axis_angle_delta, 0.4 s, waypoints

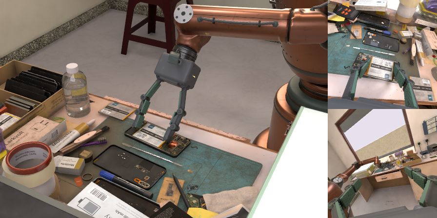R 571 -129 1073, 14 99 -7, 98 -15 -15, 138. L 644 627 790, 37 57 -74, 84 -54 0, 80. Camera 580 1456 1419, 4 -82 -57, -100 -4 -1

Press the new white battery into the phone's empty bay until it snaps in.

right position: 0.0 0.0 0.0
left position: 0.0 -0.1 0.1; rotation: -0.99 -0.07 0.08 0.7; gripper: 8.0
